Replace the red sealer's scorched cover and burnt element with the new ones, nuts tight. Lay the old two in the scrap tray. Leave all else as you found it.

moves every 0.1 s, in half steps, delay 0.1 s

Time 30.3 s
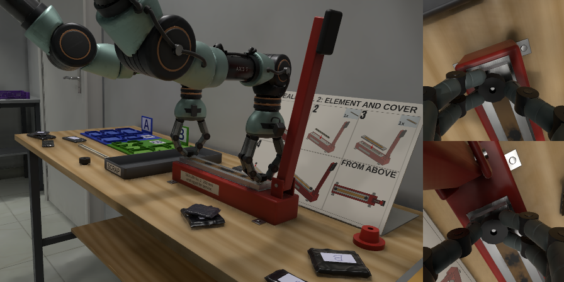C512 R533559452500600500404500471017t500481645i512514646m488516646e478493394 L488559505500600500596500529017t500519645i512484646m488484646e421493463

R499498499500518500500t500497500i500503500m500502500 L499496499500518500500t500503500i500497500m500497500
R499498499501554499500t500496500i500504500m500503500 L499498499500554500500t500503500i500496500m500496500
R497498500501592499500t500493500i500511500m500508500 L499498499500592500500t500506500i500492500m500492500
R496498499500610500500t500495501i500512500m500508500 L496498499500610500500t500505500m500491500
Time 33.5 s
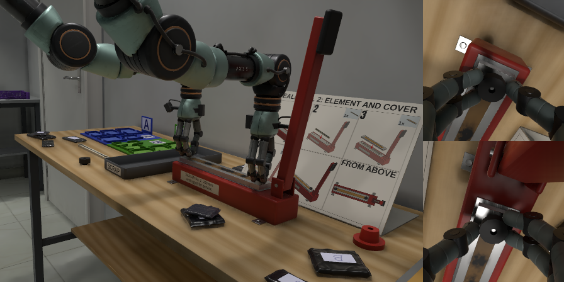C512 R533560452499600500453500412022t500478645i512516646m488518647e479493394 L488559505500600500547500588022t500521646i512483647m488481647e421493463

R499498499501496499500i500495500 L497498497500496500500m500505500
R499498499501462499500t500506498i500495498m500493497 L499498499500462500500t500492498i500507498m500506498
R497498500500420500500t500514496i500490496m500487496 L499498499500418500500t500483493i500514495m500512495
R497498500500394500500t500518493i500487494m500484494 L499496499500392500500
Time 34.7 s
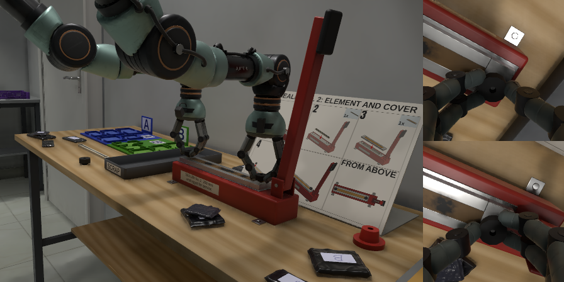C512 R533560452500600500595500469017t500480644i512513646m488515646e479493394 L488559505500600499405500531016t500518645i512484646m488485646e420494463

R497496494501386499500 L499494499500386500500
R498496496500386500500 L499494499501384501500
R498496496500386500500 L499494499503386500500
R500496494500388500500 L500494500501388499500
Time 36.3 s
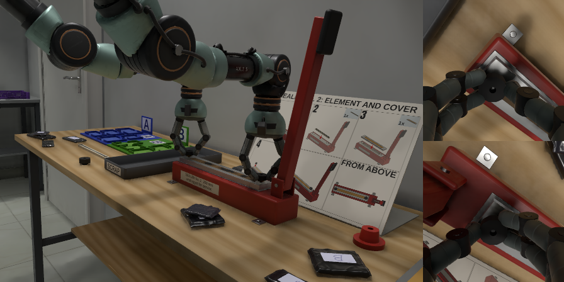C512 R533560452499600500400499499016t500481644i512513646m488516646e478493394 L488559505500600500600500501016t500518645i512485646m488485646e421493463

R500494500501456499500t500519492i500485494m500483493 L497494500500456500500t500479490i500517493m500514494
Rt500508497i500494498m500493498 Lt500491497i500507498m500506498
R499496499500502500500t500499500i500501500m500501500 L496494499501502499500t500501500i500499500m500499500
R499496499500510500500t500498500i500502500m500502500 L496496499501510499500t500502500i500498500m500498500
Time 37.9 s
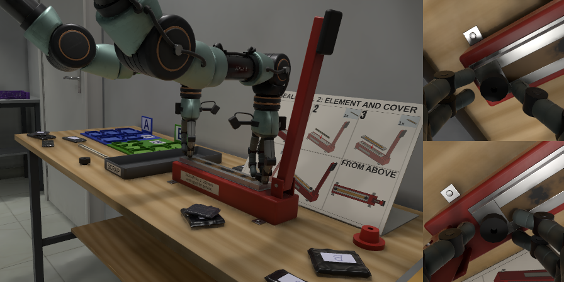C512 R533559452500600500495500600036t500473645i512527646m488526647e478493394 L488559505500600500504500400036t500527645i512474647m488474647e420494463

R497496500500614500500 L499496499500612500500
R499498499500612500500 L497498497500610500500
R499498499501610499500 L499498499500612500500
R497498497501614499500 L499498499500614500500
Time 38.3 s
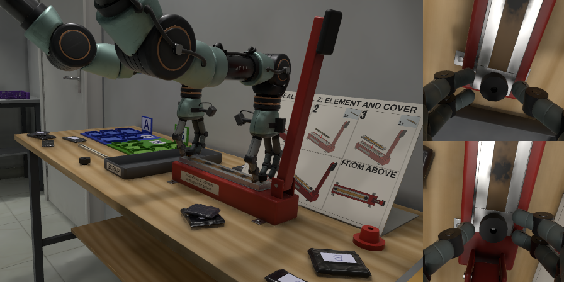C512 R533559452500600500577500564036t500473645i512526646m488526647e478493394 L488559505500600500423500436036t500527645i512474647m488474647e421493463

R497496497500614500500 L497496500500614500500
R499496499500612500500 L496496499500612500500
R499498499500610500500 L497498497500612500500
R497498497500610500500 L497498497500610500500
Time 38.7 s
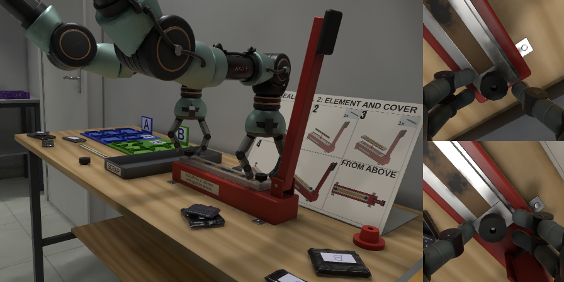C512 R533559452500600500600500494036t500473645i512526646m488526647e478493394 L488559505500600500400500506036t500527645i512474647m488474647e421493463

R498498496500612500500 L499498499500610500500
R500498497500614500500 L499498499500614500500
R500498497500612500500t500502500i500498500m500498500 L497496497500612500500t500498500i500503500m500503500
R498498496500612500500t500504500i500496500m500495500 L497496497500612500500t500496500i500505500m500505500
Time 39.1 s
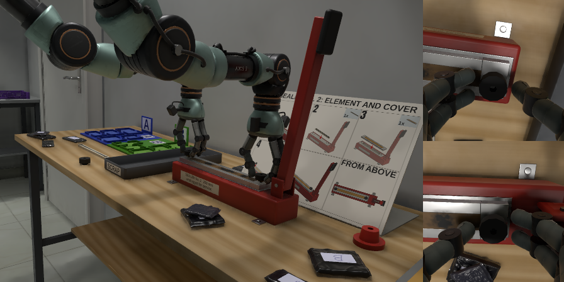C512 R533559452500600500555500417035t500473645i512525646m488525646e479493394 L488559505500600500445500584036t500527645i512474647m488474647e421493463

R497498497500612500500t500504500 L497498497500612500500t500496500i500505500m500505500
R497496497500612500500t500504500i500496500m500495500 L499498499501610499500t500496500i500505500m500505500
R497496500500612500500t500504500i500496500m500495500 L499498499501612499500t500496500i500505500m500505500
R499498499500574500500t500504500i500496500m500495500 L497498497500574500500t500496500i500505500m500505500
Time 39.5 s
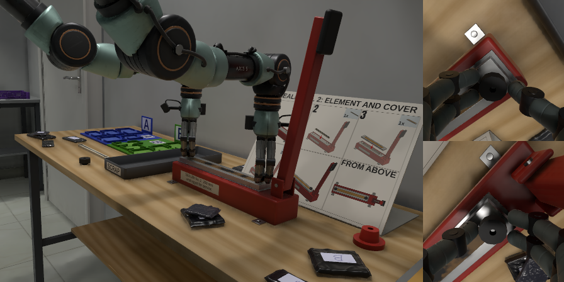C512 R533559452500600500475500403027t500477645i512521646m488520647e478493394 L488559505500600500525500597026t500522645i512479647m488479647e420494463

Rt500499500i500496500m500495500 L497496497500532500500t500496500i500505500m500505500
R497498497500506500500i500496500m500499500 L499496499t500501500i500505500m500505500
Ri500496500 Lt500498499i500502499m500502499
Ri500496500m500500499 Lt500487495i500509496m500509496
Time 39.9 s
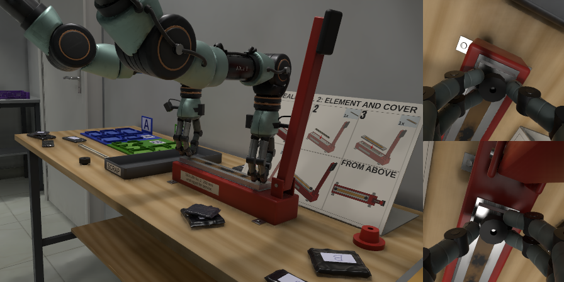C512 R533559452500600500453500412023t500477645i512517646m488518647e479493394 L488559505500600500547500588020t500520646i512483647m488483647e421494463

Ri500496500 Lt500478490i500516493m500516493
Rt500502500i500499500m500498500 Lt500481493i500513495m500513495
Rt500512496i500492497m500490497 Li500513495m500513495
R499498501t500521492i500485494m500483494 Lt500483493
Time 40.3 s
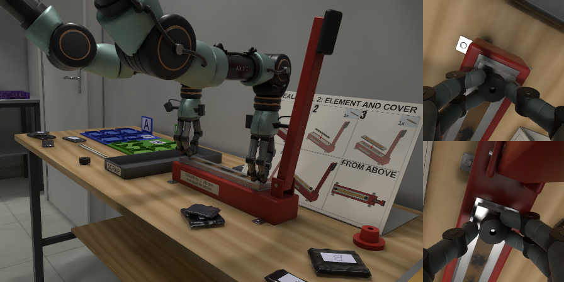C512 R533559452499600500453499412022t500477645i512515647m488518647e479493394 L488559505500600500547500588017t500518645i512484646m488484646e421493463

Rt500523490i500482492m500481492
Rt500520491
Rt500521490i500481492m500480492
hold
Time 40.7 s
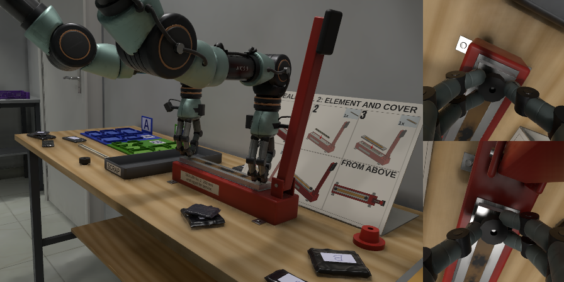C512 R533560452499600499453499412017t500481644i512514646m488516646e479493394 L488559505500600500547500588017t500518645i512484646m488484646e421494463

R499496499501482499500t500518492i500485493m500483493 L497496497500484500500t500486494i500511496m500511496
R499496499501442499500t500515494i500487495m500486495 L497496497500444500500t500488496i500509497m500510497
R499496499501410499500t500512495i500489495m500488495 L497496497500410500500t500489496i500508497m500508497
R499496499500396500500t500511496i500489496m500489496 L497496497500396500500t500490496
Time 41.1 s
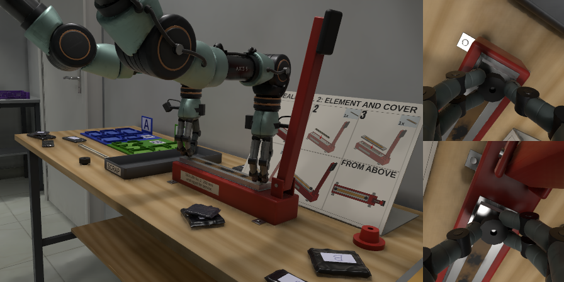C512 R533560452500600500470500405017t500481644i512514646m488516646e478493394 L488559505500600500530500595017t500518645i512484646m488484646e421494463

R499496499500394500500t500510496i500490496 L499496499500394500500m500508497
R499496499500394500500i500491497m500490497 L499498499500394500500
R499496499500394500500t500510497i500492497 L499496499500392500500i500507497
R499496499500396500500t500509497m500491497 L499496499500394500500
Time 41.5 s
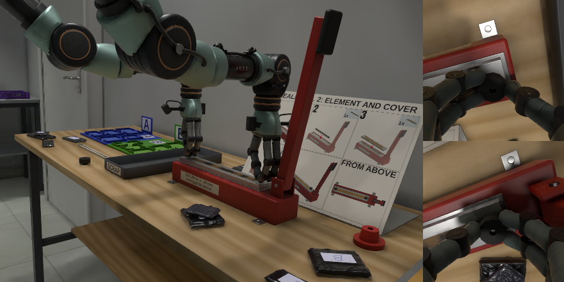C512 R533559452500600499546499411018t500480644i512514646m488516646e479493394 L488559505500600500454500589017t500519645i512484646m488484646e421493463

R499496499501392501500 L499496499500392500500t500489496i500508497
R497496497501392501500 L499496499501394499500
R497496497500392500500i500493497 L499498499501392499500
R497498497501394499500m500492497 L500496500500394500500
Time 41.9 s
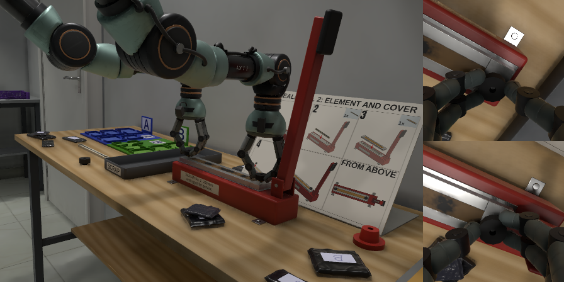C512 R533559452500600500598500479018t500480645i512514646m488516646e478493394 L488559505500600500402500521017t500519645i512484646m488484646e420494463

R497498497500394500500 L500496500500394500500
R499496499500396500500t500509497 L500498500501396499500
R499496499500394500500 L500498500501394499500
R500496497500392500500 L497496500500392500500
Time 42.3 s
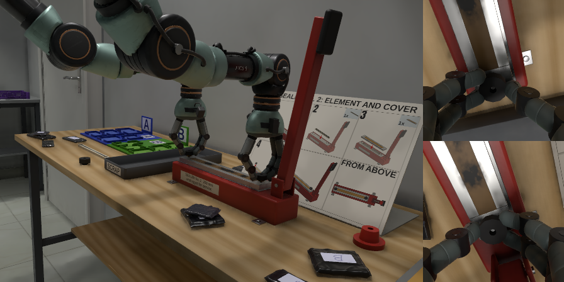C512 R533559452500600500584500555018t500480645i512514646m488516646e478493394 L488559505500600500416500446017t500519645i512485646m488484646e421493463

R500496497500394500500 L497496500500394500500
R500496497500394500500 L499498501500394500500
R500496497500396500500 L497498500500394500500
R500496497500392500500 L497498500501392499500
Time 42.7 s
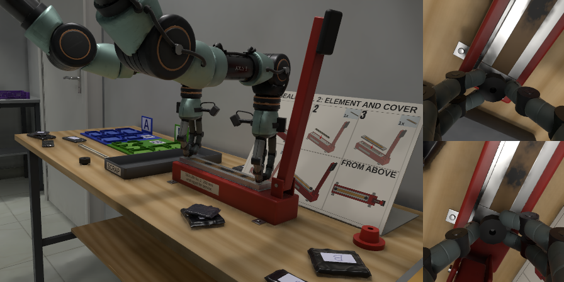C512 R533559452500600500530500595018t500480645i512514646m488516646e478493394 L488559505500600500469500405017t500519645i512485646m488484646e421493463

R500498497500392500500 L497498500500392500500
R500498497501394499500 L499498499500394500500
R500498497501394499500 L499498499501394501500
R500498497500396500500 L497498500501396501500
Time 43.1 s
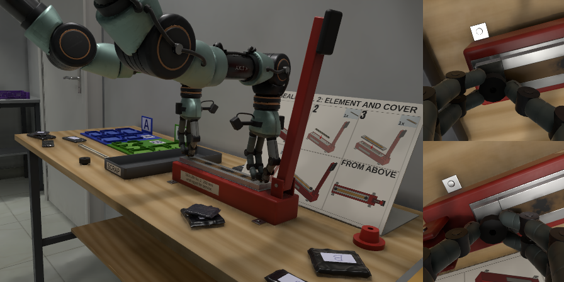C512 R533559452500600500453500588018t500480645i512514646m488516646e478493394 L488559505500600500547500412017t500519645i512484646m488484646e421493463

R501498499500394500500 L499498499500394500500
R501496499500394500500 L497498497500394500500
R500496500501396499500 L496498499500396500500
R500496500501396499500 L499498499500396500500
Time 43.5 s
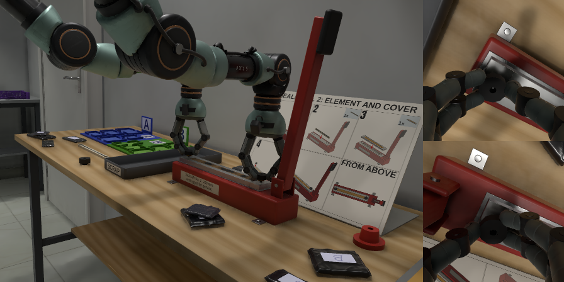C512 R533559452499600500404499529018t500480645i512514646m488516646e479493394 L488559505500600500596500471017t500519645i512484646m488484646e421493463

R499496499501408499500 L499498499500408500500
R500496500500448500500 L499498499500448500500
hold
hold
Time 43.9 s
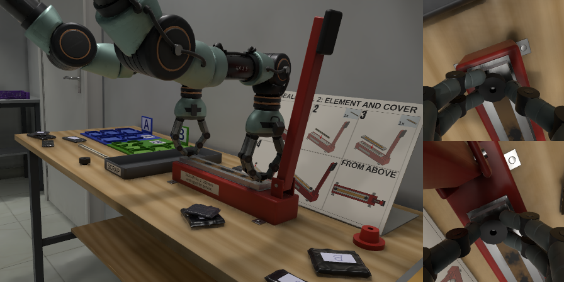C512 R533559452499600500405499469018t500480645i512514646m488516646e479493394 L488559505500600500595500531017t500519645i512484646m488484646e421493463

R499490499 L497490497
R499480499 L497480497
R499468499 L499468499
R499460499 L499460499
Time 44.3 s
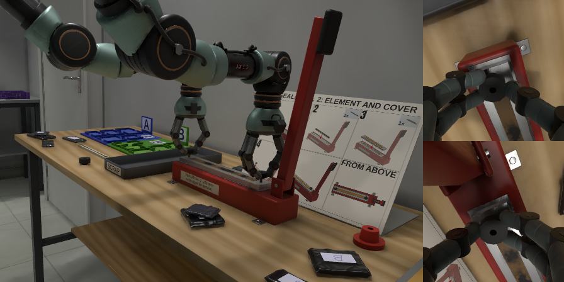C512 R533557452499600500405499469018t500480645i512514646m488516646e478493394 L488557505500600500595500531017t500519645i512484646m488484646e421494463

R496452499 L497450497
R496446499 L497446497
R497456497 L499456499
R497472497 L499470499
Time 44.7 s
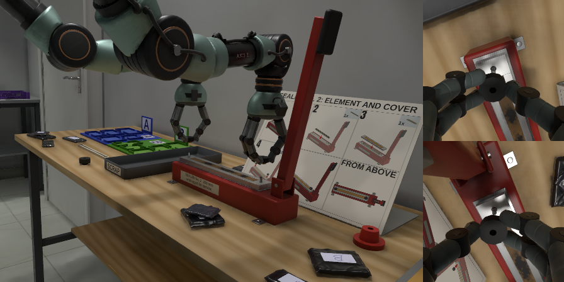C512 R533547452500600500405500469018t500480645i512514646m488516646e478493394 L488547505500600500595500531017t500519645i512484646m488484646e421493462

R499486499
L499494499
hold
hold
